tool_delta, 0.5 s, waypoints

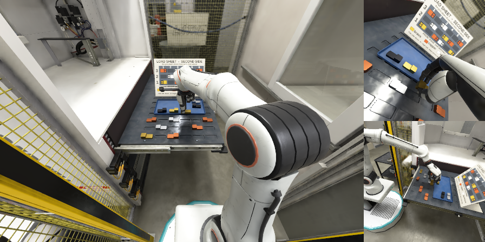R 9 470 639, 6 100 -2, 1 2 100, 24, tips 22 44 176, 34 89 177, 10 89 178, -14 59 80, -31 59 73. Base. Head 0 42. Camera 562, 0 67 74, 100 0 0

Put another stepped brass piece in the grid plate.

R505407530505493500485t501522493i499489497m499487494r499502499l500500499 B500500500
